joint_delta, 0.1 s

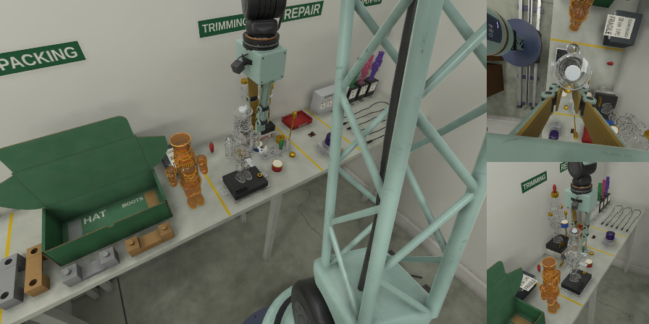R joints 19 17 123 0 40 -109, 564 -188 1024, 0 0 -100, 100 -1 0, 25. Torso joints 55. Camera 49 169 1486, 60 -36 -72, -51 -86 0

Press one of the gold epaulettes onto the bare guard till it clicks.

R500502502500496500510
